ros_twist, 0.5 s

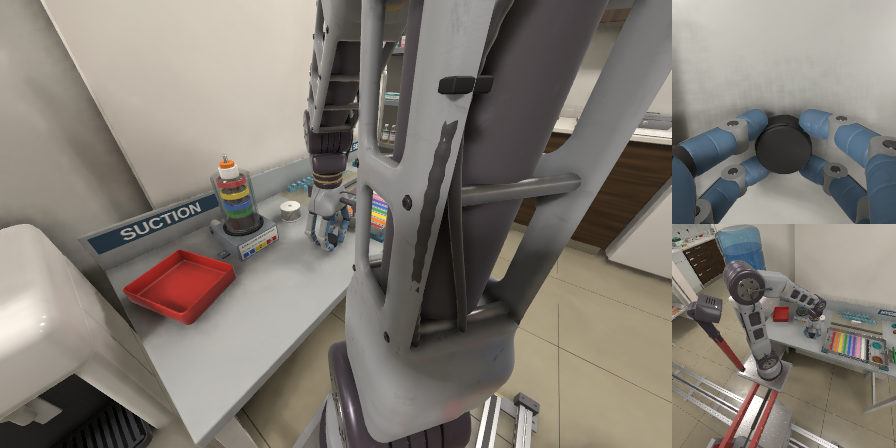R 583 -210 15, 1 -1 -100, -4 100 -1, 21, tips 19 -18 146, 18 19 145, -18 18 146, -18 -18 146. Base. Camera 304 120 358, 51 -65 -57, -79 -61 0

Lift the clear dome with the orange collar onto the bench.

twist: {linear: {x: 0.000, y: 0.000, z: 0.000}, angular: {x: 0.00, y: 0.00, z: 0.00}}
gripper: {position: 0.059}
thumb: {thumb_x: -0.001, thumb_y: -0.038, thumb_z: 0.002}
index: {index_x: 0.000, index_y: 0.045, index_z: 0.004}
middle: {middle_x: 0.000, middle_y: 0.046, middle_z: 0.002}
ring: {ring_x: 0.000, ring_y: -0.038, ring_z: 0.002}
cmd_vel: {linear: {x: 0.000, y: 0.000}, angular: {z: 0.000}}
